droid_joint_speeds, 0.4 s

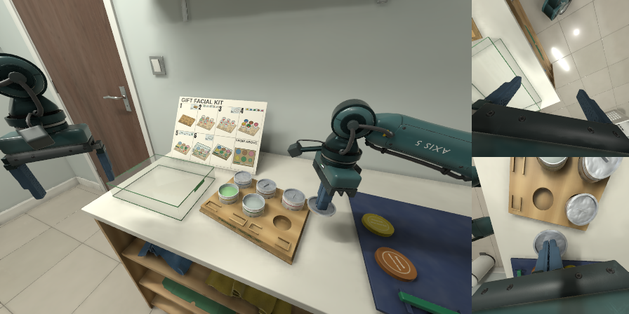R joints 98 50 -82 112 -80 101 -21, 413 -204 105, 0 -1 -100, 99 -11 0, 1. L joints 143 65 -125 105 -67 99 -115, 399 350 174, 0 0 -100, -50 87 1, 110. Torso joints 246. Base. Camera 120 1 399, 87 1 -49, 1 -100 0

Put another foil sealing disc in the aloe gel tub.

[0.01, -0.92, -0.02, -0.77, -0.09, -0.01, -0.16, 1.00, 0.00, 0.00, 0.00, 0.00, 0.00, 0.00, 0.00, 0.00, 0.000, 0.000, 0.000, 0.000]
